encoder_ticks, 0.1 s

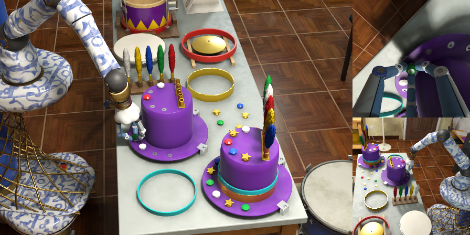R joints 18 43 -10 98 26 36 -82, 540 -191 46, 16 8 -98, 80 58 17, 19, tips 0 -18 146, 16 9 146, -15 9 146. Torso joints 498. Base. Camera 951 -1513 1260, -15 76 -64, 98 17 -2
2254,2540,1932,3160,2345,2459,1120,19,0,-18,146,16,9,146,-15,9,146,498,0,0,2048

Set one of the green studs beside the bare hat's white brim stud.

2256,2547,1937,3161,2347,2450,1118,5,0,-10,143,5,3,142,-5,3,141,498,0,0,2048
